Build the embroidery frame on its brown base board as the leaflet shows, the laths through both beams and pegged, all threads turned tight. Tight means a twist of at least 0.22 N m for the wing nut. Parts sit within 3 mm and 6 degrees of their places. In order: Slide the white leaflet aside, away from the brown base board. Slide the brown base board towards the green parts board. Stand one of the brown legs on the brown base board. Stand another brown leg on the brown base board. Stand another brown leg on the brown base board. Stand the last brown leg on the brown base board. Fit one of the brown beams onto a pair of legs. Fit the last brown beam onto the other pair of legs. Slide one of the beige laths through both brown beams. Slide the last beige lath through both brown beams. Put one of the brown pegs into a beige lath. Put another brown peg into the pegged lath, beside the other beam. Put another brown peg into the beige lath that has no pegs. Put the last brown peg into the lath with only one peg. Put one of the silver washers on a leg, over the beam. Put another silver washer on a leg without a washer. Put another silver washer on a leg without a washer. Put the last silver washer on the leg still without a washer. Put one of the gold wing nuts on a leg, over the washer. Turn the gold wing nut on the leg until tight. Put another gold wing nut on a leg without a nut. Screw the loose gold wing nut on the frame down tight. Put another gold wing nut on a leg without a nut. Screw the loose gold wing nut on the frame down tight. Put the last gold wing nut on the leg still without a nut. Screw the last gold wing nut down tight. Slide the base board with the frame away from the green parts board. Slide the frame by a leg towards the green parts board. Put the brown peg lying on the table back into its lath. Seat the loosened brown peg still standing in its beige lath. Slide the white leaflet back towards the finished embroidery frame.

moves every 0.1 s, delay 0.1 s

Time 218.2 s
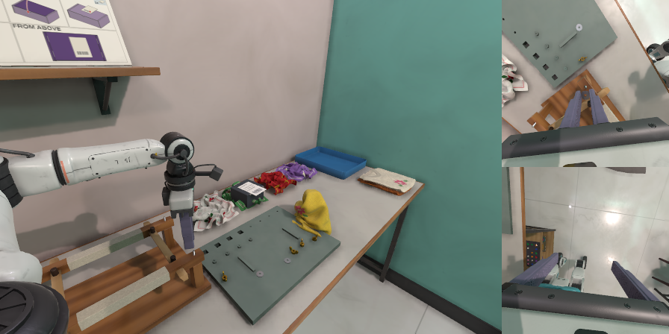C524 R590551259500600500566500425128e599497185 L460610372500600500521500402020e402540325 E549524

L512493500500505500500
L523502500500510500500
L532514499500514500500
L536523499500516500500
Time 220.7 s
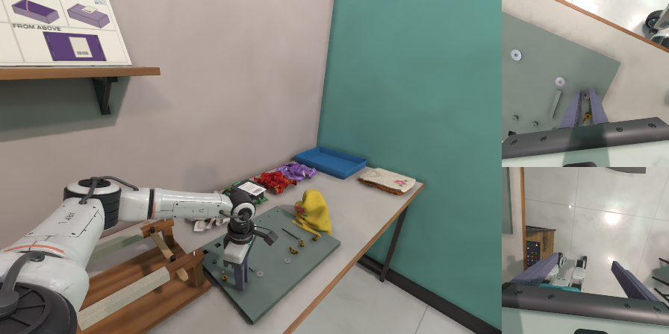C524 R590551259500600500566500425128e599497185 L495648371500600500469500405020e429559341 E549524

L500504500
L499505500
L500501500
hold
hold
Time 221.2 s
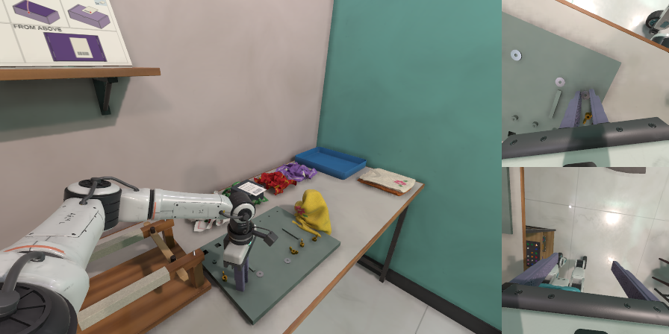C524 R590551259500600500566500425128e599497186 L495648371500600500469500405020e429559341 E549524

hold
hold
hold
L499501500500500500513
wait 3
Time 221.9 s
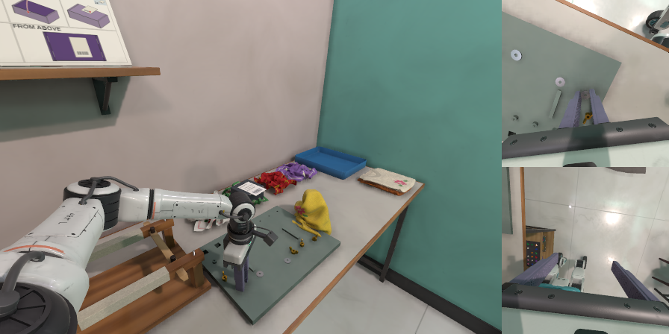C524 R590551259500600500566500425128e599497186 L494648371500600500469500405033e429559341 E549524

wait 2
L500495500
L500487500500500500503
L500478500
L499474500
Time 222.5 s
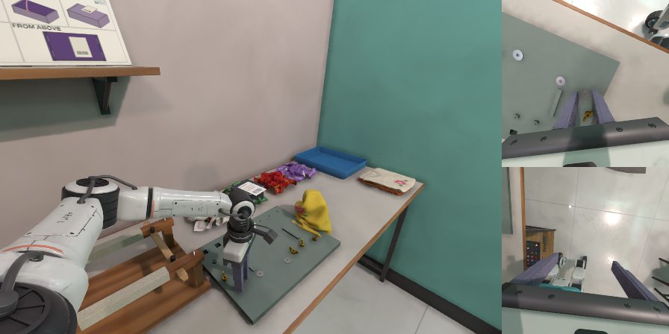C524 R590551259500600500566500425128e599497185 L494644371500600500469500405033e428557341 E549524

L499478500
L500485500
L500493500
hold
